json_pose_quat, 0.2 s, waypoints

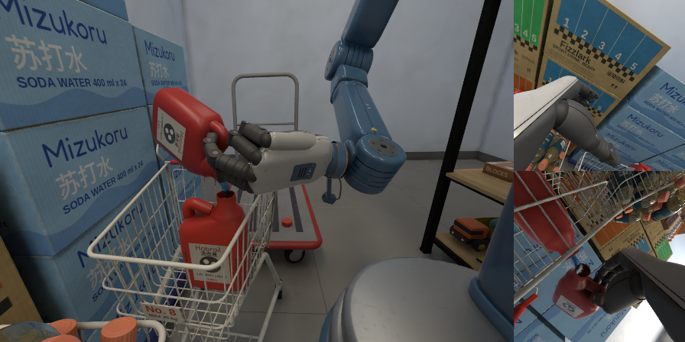R 512 -77 707, 80 -51 32, 57 81 -16, 14, tips 22 51 176, 33 89 177, 8 84 178, -14 61 79, -31 60 72. L 594 203 1005, 41 -80 -44, -88 -48 5, 136, tips 21 15 175, 30 -148 177, 6 -149 178, -18 -150 173, -40 -147 146. Camera 418 355 810, 7 -93 -35, -100 -6 -3
{"right": {"position": [0.512, -0.077, 0.707], "rotation": [0.758, 0.115, 0.573, -0.289], "gripper": 0.014, "thumb": [0.022, 0.051, 0.176], "index": [0.033, 0.089, 0.177], "middle": [0.008, 0.084, 0.178], "ring": [-0.014, 0.061, 0.079], "little": [-0.031, 0.060, 0.072]}, "left": {"position": [0.594, 0.203, 1.005], "rotation": [0.287, 0.736, -0.422, 0.444], "gripper": 0.136, "thumb": [0.021, 0.015, 0.175], "index": [0.030, -0.148, 0.177], "middle": [0.006, -0.149, 0.178], "ring": [-0.018, -0.150, 0.173], "little": [-0.040, -0.147, 0.146]}}

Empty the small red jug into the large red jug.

{"right": {"position": [0.506, -0.073, 0.709], "rotation": [0.774, 0.110, 0.547, -0.300], "gripper": 0.000, "thumb": [0.023, 0.080, 0.165], "index": [0.032, 0.075, 0.173], "middle": [0.007, 0.066, 0.169], "ring": [-0.015, 0.060, 0.079]}}
